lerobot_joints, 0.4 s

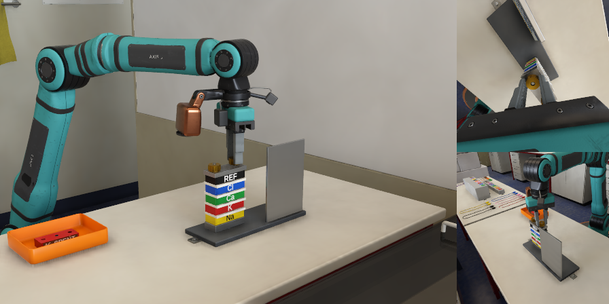R joints 5 17 73 0 90 124, 823 -63 173, 0 0 -100, 78 -63 0, 25. Camera 1418 -1216 521, -45 85 -25, 88 47 0
{"j1.pos": 4.8, "j2.pos": 16.5, "j3.pos": 72.6, "j4.pos": 0.1, "j5.pos": 90.4, "j6.pos": 124.1, "grip.pos": 23}

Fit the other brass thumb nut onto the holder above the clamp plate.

{"j1.pos": 4.7, "j2.pos": 16.5, "j3.pos": 72.7, "j4.pos": 0.0, "j5.pos": 90.3, "j6.pos": 167.4, "grip.pos": 0}
